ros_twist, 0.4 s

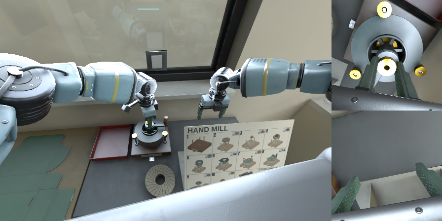R 486 -320 961, -2 -1 -100, -12 -99 1, 97. L 515 -22 961, 0 0 -100, 99 13 0, 29. Base. Head -12 45. Camera 108 -17 1434, 69 -15 -71, -21 -98 0

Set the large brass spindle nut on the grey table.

right_twist: {linear: {x: 0.000, y: 0.000, z: 0.000}, angular: {x: 0.00, y: 0.00, z: 0.00}}
right_gripper: {position: 0.097}
left_twist: {linear: {x: -0.001, y: 0.000, z: 0.013}, angular: {x: 0.00, y: 0.00, z: 0.00}}
left_gripper: {position: 0.020}
cmd_vel: {linear: {x: 0.000, y: 0.000}, angular: {z: 0.000}}
head: {pan: 0.00, tilt: 0.00}
